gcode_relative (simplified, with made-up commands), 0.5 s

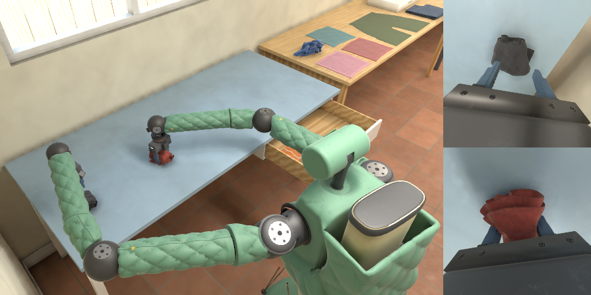R 843 335 814, -1 1 -100, 41 -91 -1, 59. L 743 767 919, 1 0 -100, -34 94 0, 69. Base. Camera -439 757 2031, 64 -39 -66, -52 -85 -1

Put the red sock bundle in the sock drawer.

T1 G91 G1 X-2.3 Y6.5 Z0.1 A0.2 B0.1 C-0.1 S54.0
